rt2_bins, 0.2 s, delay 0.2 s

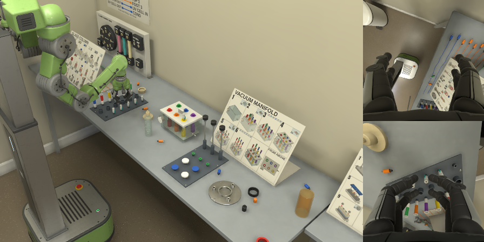R 425 -56 102, 7 19 -98, -94 34 -1, 20, tips 18 -18 147, 18 18 146, -18 18 147, -18 -18 147. L 121 687 284, 0 -1 -100, 95 32 0, 126, tips 18 74 147, 18 -74 147, -18 -74 147, -18 74 147. Base. Camera -418 -1652 1204, 51 64 -58, 78 -62 0

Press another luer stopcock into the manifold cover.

0 121 137 110 128 128 128 215 128 128 128 128 128 128 128 128 128 128 128 128 128 128 128 128 128 128 0 128 128 128 128 128 128 128 128 128 128 128 128 128 128 128
